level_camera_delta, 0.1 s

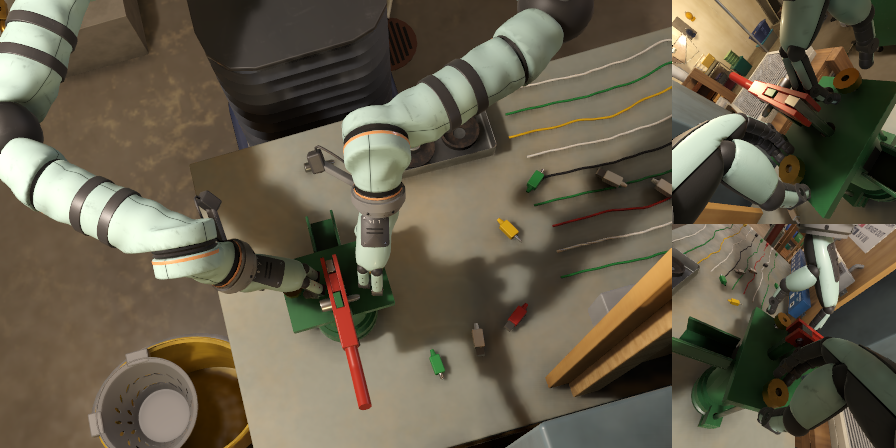R -161 1081 276, -1 100 0, 99 1 -15, 34, tips 12 16 104, 20 63 105, 6 63 105. L -52 1082 305, 0 100 1, 2 -1 100, 34, tips 12 -16 104, 20 -62 105, 5 -63 105. Base. Camera 1303, -9 94 32, 100 9 0

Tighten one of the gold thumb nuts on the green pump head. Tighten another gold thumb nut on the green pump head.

R501500500501444499495t500504501i500496500m500497500 L500500499499445499494t501496500i500504500m500504500 B500500500
